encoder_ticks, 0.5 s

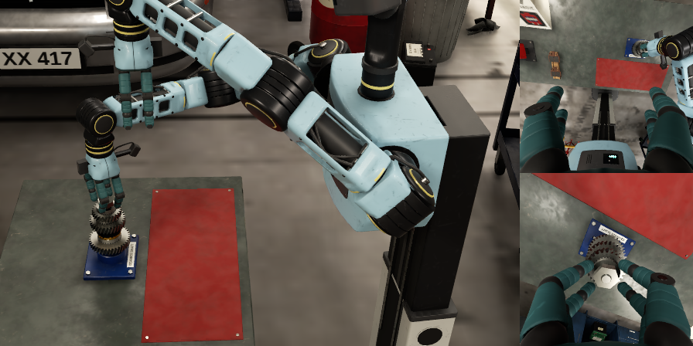R joints 64 29 -60 66 62 -95 -83, 584 -226 180, 0 0 -100, -37 93 0, 32, tips 18 -24 131, 19 24 131, -19 24 131, -19 -25 132. L joints 134 -11 -119 33 -36 108 -48, 493 -19 557, 0 0 -100, 0 -100 0, 112, tips 19 66 131, 19 -66 131, -19 -66 131, -19 66 131. Torso joints 853. Base. Camera 483 1188 1278, -14 -79 -59, -99 16 3
2774,2383,1370,2794,2758,972,1103,32,18,-24,131,19,24,131,-19,24,131,-19,-25,132,3576,1917,690,2426,1639,3280,1501,112,19,66,131,19,-66,131,-19,-66,131,-19,66,131,853,0,0,2048

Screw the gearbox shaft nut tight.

2805,2397,1311,2792,2805,997,345,18,18,-18,131,19,16,130,-19,16,130,-19,-15,130,3576,1918,690,2426,1639,3280,1501,112,19,66,131,19,-66,131,-19,-66,131,-19,66,131,853,0,0,2048
